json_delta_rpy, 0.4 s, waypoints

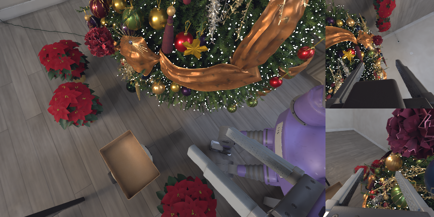R 392 -242 1286, 89 -13 -43, -8 -99 13, 80. L 418 150 1108, 67 -58 -47, 74 58 34, 80. Camera 504 213 1356, 4 -38 -93, -97 -22 5

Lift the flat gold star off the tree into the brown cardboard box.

{"right": {"position": {"x": 0.1, "y": 0.1, "z": -0.8}, "rotation": {"roll": -0.1, "pitch": -0.1, "yaw": 0.0}}, "left": {"position": {"x": 0.6, "y": -2.6, "z": -58.3}, "rotation": {"roll": 0.9, "pitch": -0.3, "yaw": -0.5}}}
